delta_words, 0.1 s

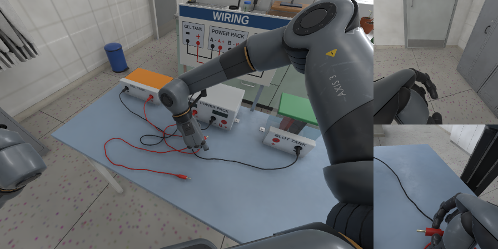R 56 499 354, 29 90 32, 24 26 -94, 0, tips 17 33 108, 25 54 109, 6 44 64, -13 42 57. L -523 457 168, -52 71 47, 54 -15 83, 13, tips 17 -26 107, 26 -67 109, 6 -44 75, -13 -40 67. Base. Head -12 49. Camera 568, 0 75 66, 100 0 0

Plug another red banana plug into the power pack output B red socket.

R right 20 up 3 away 9 tipaway 2 ccw 9 tipleft 1 close 1t501504498i499495498m500500500r500501499 L right 0 open 1t500500500i500500500m500500500r500500500 E501500
